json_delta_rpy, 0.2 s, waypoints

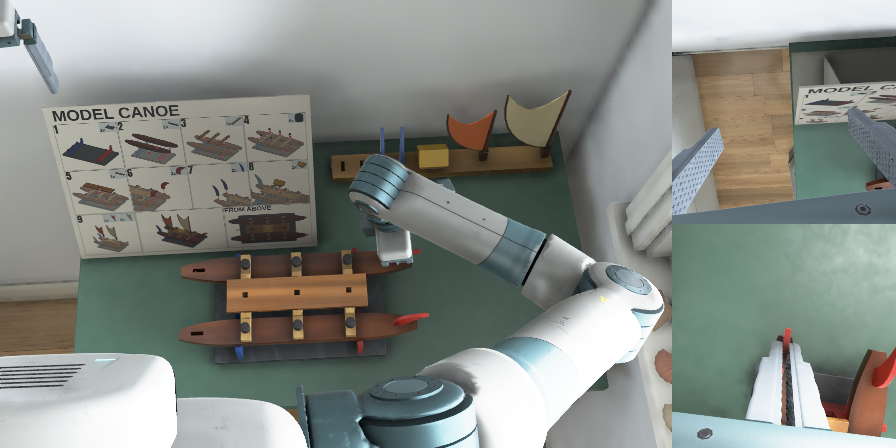R 471 -347 109, 0 -20 -98, -100 9 -2, 6. L 711 217 359, 0 0 -100, 0 -100 0, 128. Base. Camera -23 -158 1362, 41 -6 -91, -15 -99 0

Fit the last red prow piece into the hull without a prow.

{"right": {"rotation": {"roll": 0.0, "pitch": 0.4, "yaw": 0.1}, "grip": 0.14}, "left": {"position": {"x": 0.4, "y": 0.3, "z": -0.2}, "rotation": {"roll": 0.0, "pitch": -0.1, "yaw": 0.0}}, "base": {"forward": -0.2, "left": -0.3, "turn_left": 0.0}}
